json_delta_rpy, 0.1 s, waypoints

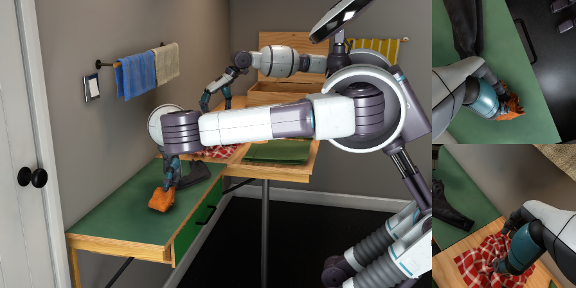R 675 -465 981, -1 0 -100, 91 42 -1, 60, tips 21 17 153, 30 98 154, 6 98 154. L 701 84 832, -12 88 -47, -6 46 88, 0, tips 17 -44 154, 30 -62 155, 3 -61 155. Base. Camera 110 1500 1491, 27 -91 -31, -96 -27 -2

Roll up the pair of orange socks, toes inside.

{"right": {"position": {"x": -0.2, "y": 0.4, "z": -0.3}, "thumb": {"thumb_x": 0.1, "thumb_y": -0.2, "thumb_z": -0.2}, "index": {"index_x": -0.3, "index_y": 0.1, "index_z": 0.0}, "middle": {"middle_x": 0.0, "middle_y": 0.8, "middle_z": 0.1}}, "left": {"position": {"x": 4.4, "y": -19.9, "z": -5.7}, "rotation": {"roll": -0.3, "pitch": 0.0, "yaw": 0.0}, "thumb": {"thumb_x": 8.1, "thumb_y": -39.0, "thumb_z": -17.0}, "index": {"index_x": -2.3, "index_y": 23.4, "index_z": -11.7}, "middle": {"middle_x": 3.9, "middle_y": 12.3, "middle_z": -6.3}}, "base": {"forward": 0.2, "left": 0.1, "turn_left": 0.0}}
